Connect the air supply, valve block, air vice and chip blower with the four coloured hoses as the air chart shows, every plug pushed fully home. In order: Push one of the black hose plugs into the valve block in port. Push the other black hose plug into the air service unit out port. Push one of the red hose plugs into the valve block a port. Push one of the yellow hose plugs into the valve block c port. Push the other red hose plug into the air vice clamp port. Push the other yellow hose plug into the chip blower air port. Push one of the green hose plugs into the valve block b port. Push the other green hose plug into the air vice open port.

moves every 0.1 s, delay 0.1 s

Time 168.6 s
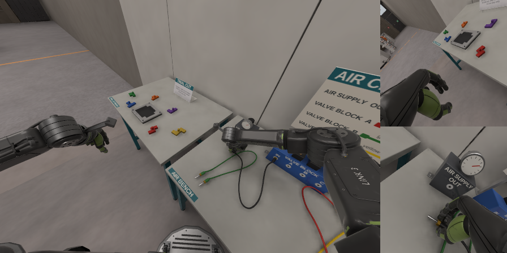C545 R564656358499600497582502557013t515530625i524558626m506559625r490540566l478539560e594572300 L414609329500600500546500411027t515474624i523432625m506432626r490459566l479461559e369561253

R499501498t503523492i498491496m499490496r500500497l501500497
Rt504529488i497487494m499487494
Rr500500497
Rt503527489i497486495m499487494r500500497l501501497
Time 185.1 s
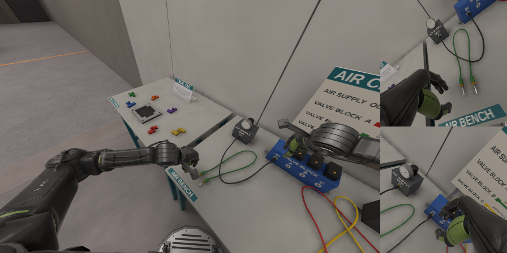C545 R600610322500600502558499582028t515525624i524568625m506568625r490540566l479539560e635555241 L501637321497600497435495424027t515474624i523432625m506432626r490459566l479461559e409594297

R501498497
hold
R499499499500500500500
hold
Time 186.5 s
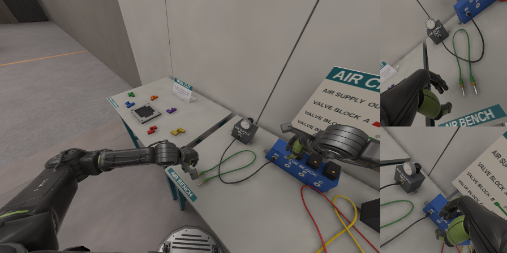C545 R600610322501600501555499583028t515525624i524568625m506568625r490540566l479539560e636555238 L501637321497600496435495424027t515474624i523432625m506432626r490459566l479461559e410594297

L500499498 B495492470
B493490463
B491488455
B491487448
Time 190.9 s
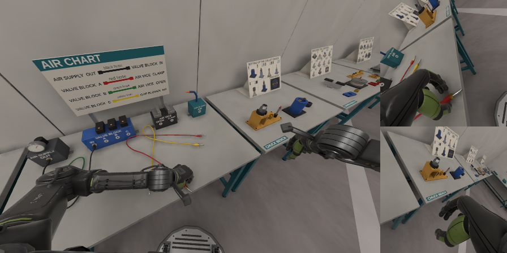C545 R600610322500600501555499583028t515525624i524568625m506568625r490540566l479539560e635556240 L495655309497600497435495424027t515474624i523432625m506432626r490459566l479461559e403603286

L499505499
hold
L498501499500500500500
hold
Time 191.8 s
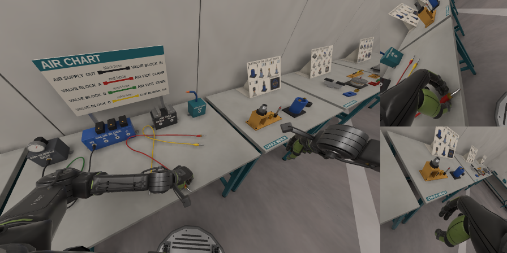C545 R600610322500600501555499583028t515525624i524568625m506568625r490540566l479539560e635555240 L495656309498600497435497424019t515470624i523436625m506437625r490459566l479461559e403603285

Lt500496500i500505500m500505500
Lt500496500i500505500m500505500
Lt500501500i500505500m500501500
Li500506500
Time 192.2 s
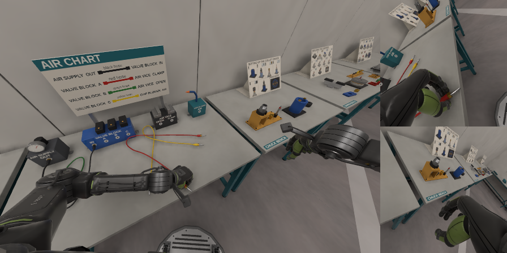C545 R600610322500600501555499583028t515525624i524568625m506568625r490540566l479539560e635555241 L495656309498600497435497424012t515468625i524441626m506442626r490459566l479461559e403603285

L498501498t500493498i500503499m500504498
L498500498t502480494i499506497m500509496r500500498l500499498
Lt503471489i498510495m499513494r500500497l501500497
Lt503471488i497512495m499514493
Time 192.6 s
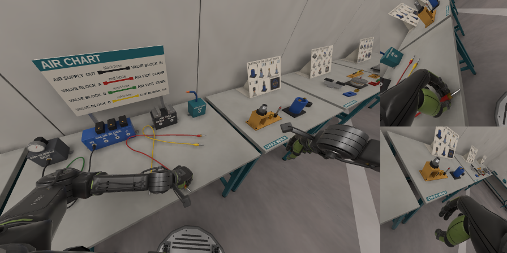C545 R600610322500600501555499583028t515525624i524568625m506568625r490540566l479539560e635555240 L495656309497600497435496424009t515467624i524442625m506443625r490459565l479461558e403603285

Li497513495r500500497l501499497
Lr500500497l501500497
hold
Lr499500497l500500498
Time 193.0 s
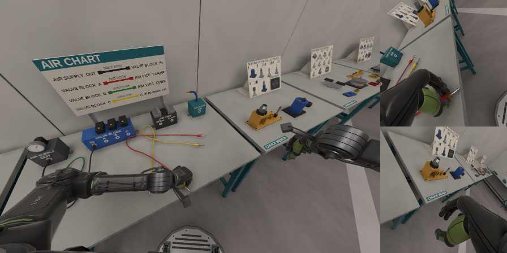C545 R600610322500600501555499583028t515525624i524568625m506568625r490540566l479539560e635556240 L495656308497600497435496424008t515466624i523442625m506443625r491459561l479461555e403603285

L499496499500500499500
L499492499
L498486500496500495500r500499498l500499498
L497482501491500489500e484483500
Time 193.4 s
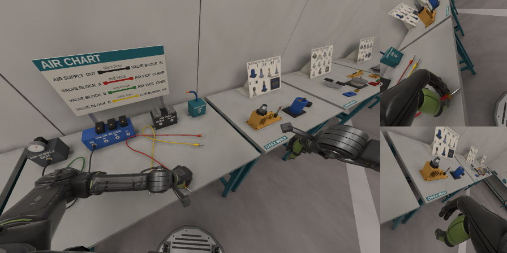C545 R600610322500600501555499583028t515525624i524568625m506568625r490540566l479539560e635555240 L495654308499600496435496424008t515466624i523442625m506443625r490460559l479460553e401601285

L496480502488499486500
L496479503488497486500m499515492r500499498l500499499
L494476505491493488500
L491473507493488490500
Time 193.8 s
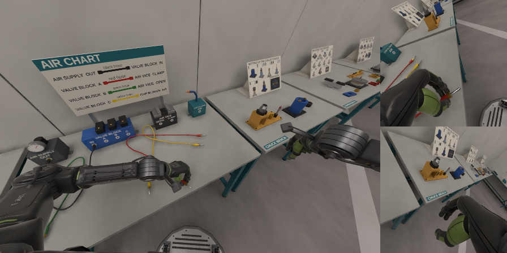C545 R600609322500600501555499583028t515525624i524568625m506568625r490540566l479539560e635555240 L494645309519596480437496423008t515466624i523442625m506443625r490458557l478459551e393594283

L489471507494485491500
L489471508495485492500
L489471508495485492500
L488472508494484491500
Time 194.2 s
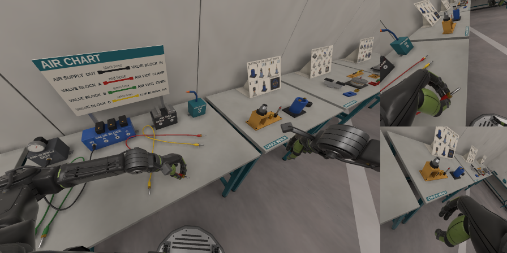C545 R600609322500600501555499583028t515525624i524568625m506568625r490540566l479539560e635556240 L491632313536590478455496411008t515466624i523442625m506443625r490458556l478459551e387589279

L487473508494484491500
L487473508494485492500
L486475508495485492500
L485478507495484492500
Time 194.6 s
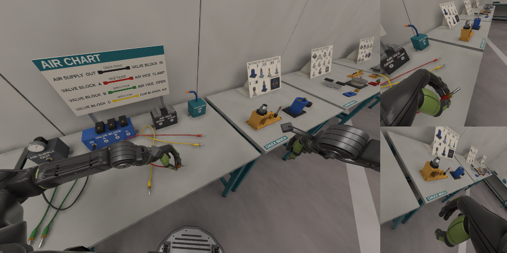C545 R600609322500600501555499583028t515525624i524568625m506568625r490540566l479539560e635556240 L486620317553583481476492403008t515466624i523442625m506443625r490458556l478459551e382585274

L482480507494484492500
L480482507495485492500
L477484508496484494500
L474485508497482497500e488482485
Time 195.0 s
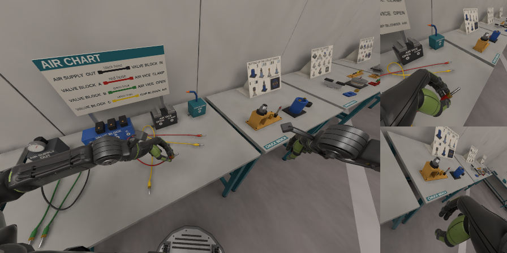C545 R600609322500600501555499583028t515525624i524568625m506568625r490540566l479539560e635556240 L478612321566574489499486401008t515466624i523442625m506443625r490458556l478459551e376579267

L470488508497482498500
L468491508497482499500
L466495507497482500500
L463497507498482500500
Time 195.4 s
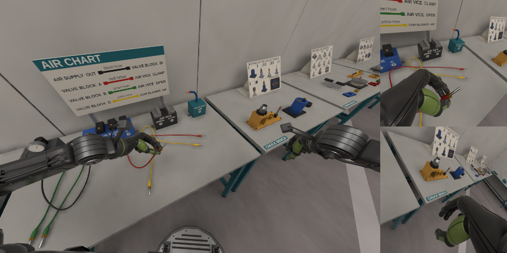C545 R600610322500600501555499583028t515525624i524568625m506568625r490540566l479539560e635556241 L465607325569572504526481405008t515466624i523442625m506443625r490458556l478459551e372571259

L463499507498482499500
L464499506498482499500
L463499505498482499500
L464499504497482499500
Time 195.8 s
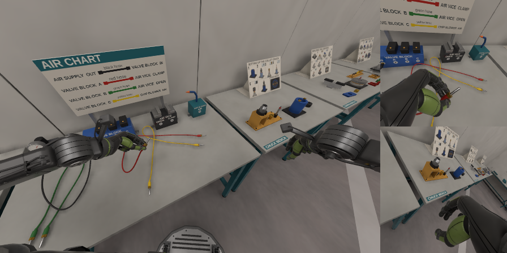C545 R600610322500600501555499583028t515525624i524568625m506568625r490540566l479539560e635556241 L449607329567572521551477417008t515465624i523442625m506443625r490458556l478459551e369563250

L464499504497481499500
L464499503498481499500t503474489r500499500
L465500502499482498500
L465500501499482498500
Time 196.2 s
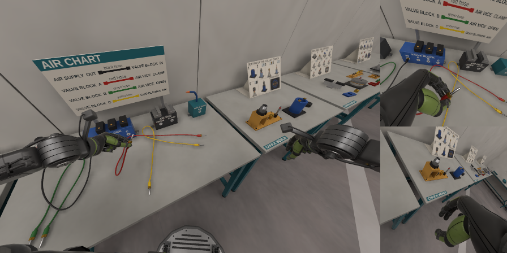C545 R600610322500600501555499583028t515525624i524568625m506568625r490540566l479539560e635556241 L433607332560571537571473436008t515466624i523442625m506443625r490458556l478459551e368555244

L466500500499482498500
L468501500498482498500
L471505500498482498500
L472508500498482498500
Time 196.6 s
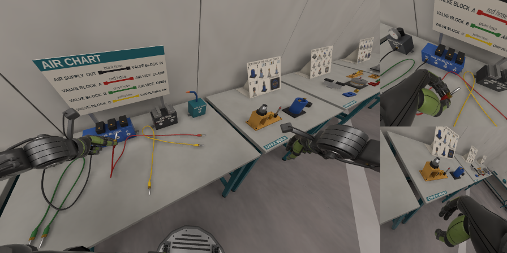C545 R600610322501600501555499583028t515525624i524568625m506568625r490540566l479539560e635556241 L418608333551570551585469458008t515466624i523442625m506443625r490457556l478459551e368551240

L475511500497483498500
L477514501494484498500
L480517502490487497500
L483518503486490496500
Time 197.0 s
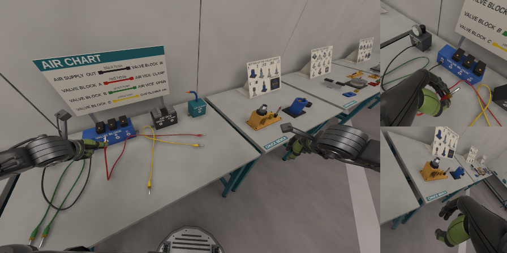C545 R600610322501600501555499583028t515525624i524568625m506568625r490540566l479539560e635556241 L406614334540572557591463483008t515466624i523442625m505443625r490457556l478459551e368554243

L485521503485491496500
L487524503484491496500
L488526502484491497500
L489528503485492497500
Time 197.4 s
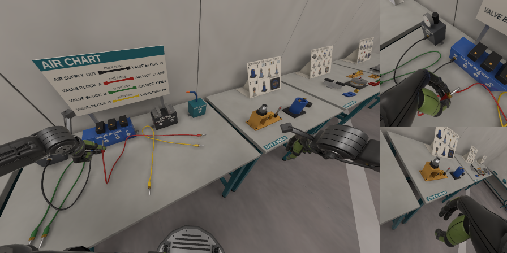C545 R600610322501600501555499583028t515525624i524568625m506568625r490540566l479539560e635556241 L400625335538582544589456506008t515466624i523442625m505443625r490457556l478459551e369563250

L490530503485492496500
L490530503484491496500
L490530503484491496500e510521523
L490530503485491496500
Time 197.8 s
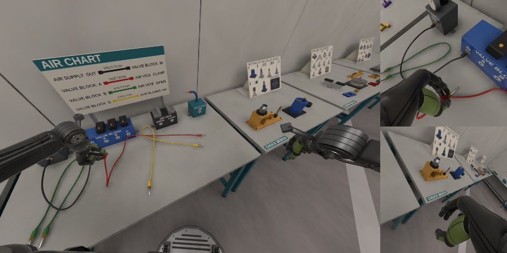C545 R600610322501600501555499583028t515525624i524568625m506568625r490540566l479539560e635556241 L395638336539588528584454529008t516466624i523442625m505444625r490457556l478459551e373573260

L493520502490494498500t501474489i498514494
L497508499
hold
L500498498500500501500
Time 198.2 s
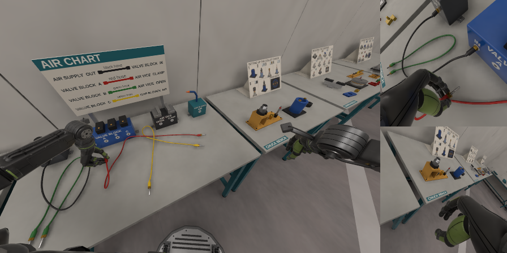C545 R600610322501600501555499583028t515525624i524568625m506568625r490540566l479539560e635556240 L393646336540590520580456540008t516466624i524442625m505444625r490457556l478459551e375577264

hold
L500499500500500500500
L496501509
L488502526499502499500
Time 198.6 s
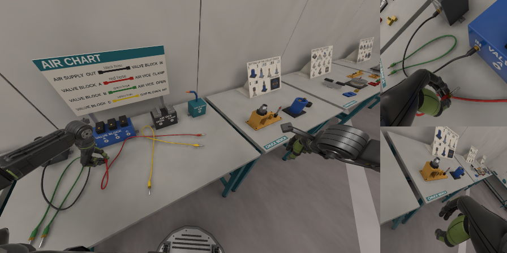C545 R600609322501600501555499583028t515525624i524568625m506568625r490540566l479539560e635556241 L392646337539590519580456540008t516466624i524442625m505444625r490457556l478459551e376578265

L483503536498504499500
L483504538498504499500
L486502532498503500500
L490499522
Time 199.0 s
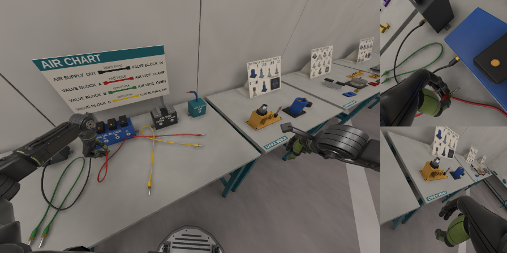C545 R600610322501600501555499583028t515525624i524568625m506568625r490540566l479539560e635555240 L386648352542589514581455538008t516466624i524442625m505444625r490457556l478459551e385583279

L493498513t500474489
L496499507
L497499505
L497499505
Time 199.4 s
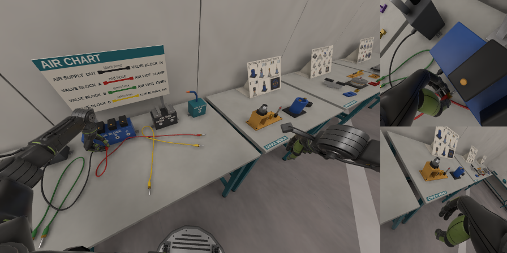C545 R600609322501600501555499583028t515525624i524568625m506568625r490540566l479539560e635556240 L383648357542590514582456537008t515466624i524442625m505444625r490457556l478459551e388583284

L498499504
hold
hold
L501498498
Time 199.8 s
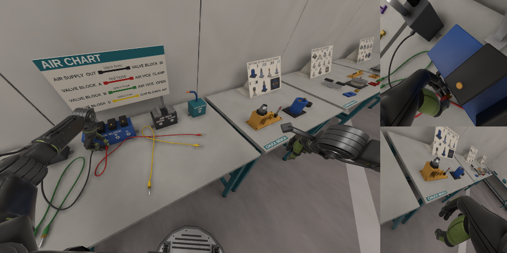C545 R600609322500600501555499583028t515525624i524568625m506568625r490540566l479539560e635556240 L382648358542590513582457537008t514466624i524443625m505443625r490457556l478459551e389583285

L504498493
L507499485
L509499481
L506498486
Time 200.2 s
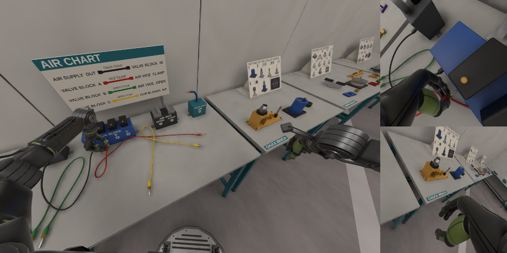C545 R600610322501600501555499583028t515525624i524568625m506568625r490540566l479539560e635556240 L384648354541590514582456537008t514466624i524443625m505443625r490457556l478459551e385583279

hold
Lt503474489
hold
hold
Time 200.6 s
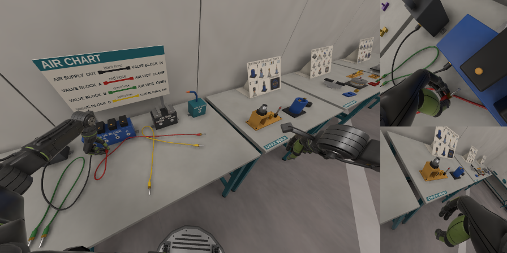C545 R600609322501600501555499583028t515525624i524568625m506568625r490540566l479539560e635556240 L385648352542590514582456537008t514466624i524443625m505443625r490457556l478459551e384583279

L500499499
L499499500498498499500
L496499503494496497500
L495499508494496496500
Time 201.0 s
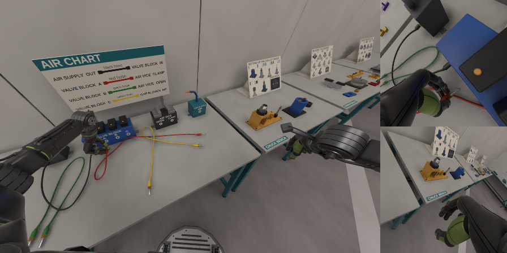C545 R600609322501600501555499583028t515525624i524568625m506568625r490540566l479539560e635556240 L385648353543590512580456540008t514466624i524443625m505443625r490457556l478459551e387583282

L495499511497498498500
L495498510
L496498506
L497499504
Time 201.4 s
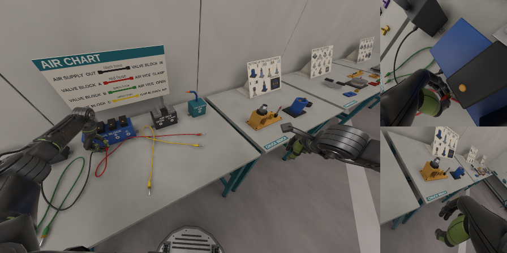C545 R600610322501600501555499583028t515525624i524568625m506568625r490540566l479539560e635556240 L383648357545589509578456544008t514466624i524443625m505443625r490457556l478459551e391583287

L498499504
L498498503
hold
L500499501
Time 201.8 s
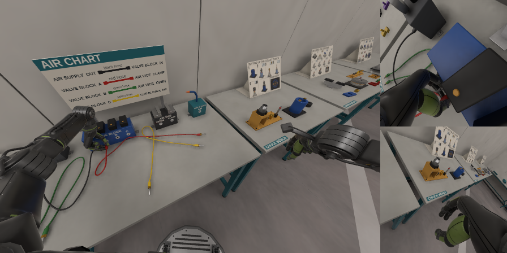C545 R600609322501600501555499583028t515525624i524568625m506568625r490540566l479539560e635556240 L382648358545589509578456544008t514466624i524443625m505443625r490457556l478459551e393582290

hold
hold
L501499497
L503499493
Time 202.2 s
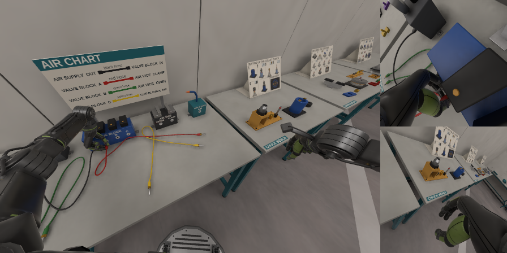C545 R600609322500600501555499583028t515525624i524568625m506568625r490540566l479539560e635556240 L382648358545589509578456544008t514466624i524443625m505443625r490457556l478459551e392583289

L507499485
L509499481e484499482
L506499486
Lt504473489
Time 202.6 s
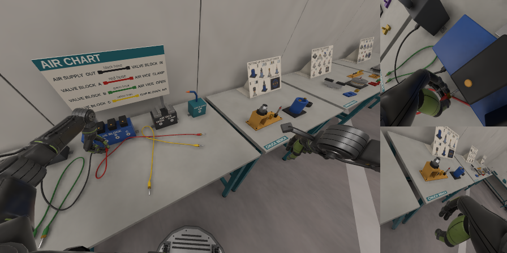C545 R600610322501600501555499583028t515525624i524568625m506568625r490540566l479539560e635556240 L385648352544589510578456544008t514466624i524443625m505443625r490457556l478459551e387583282

hold
hold
hold
L500498498506500503500
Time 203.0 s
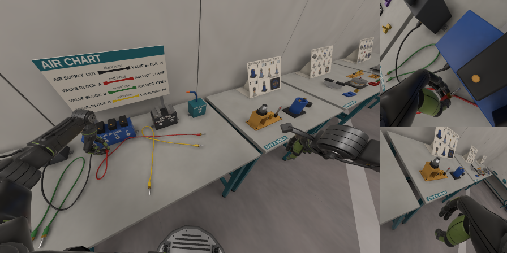C545 R600610322501600501555499583028t515525624i524568625m506568625r490540566l479539560e635556240 L385648352545589510578456544008t515466624i524443625m505444625r490457556l478459551e387583282

L499497498512501507500
L498497500513501507500
L498498503510501504500
L496499508506500502500
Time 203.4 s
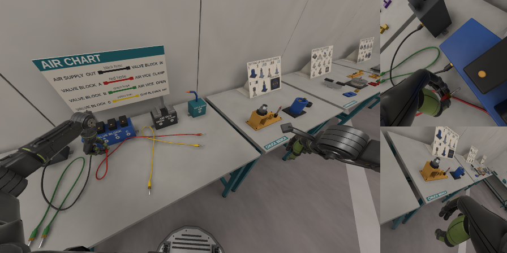C545 R600610322501600501555499583028t515525624i524568625m506568625r490540566l479539560e635556240 L385647353537590523582457537008t515466624i524443625m505444625r490457556l478459551e382582275

L495499510502500501500
L496499509
L497499505
L497499503
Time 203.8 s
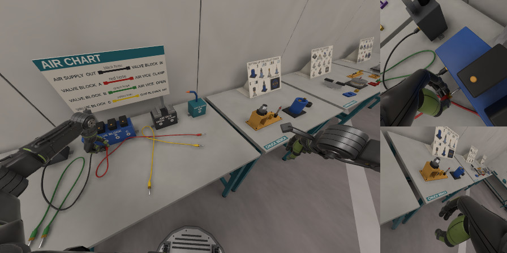C545 R600610322501600501555499583028t515525624i524568625m506568625r490540566l479539560e635556240 L383648357536590526583456535008t515466624i524443625m505444625r490457556l478459551e383583277

L498498503
L499498502
hold
L500499500
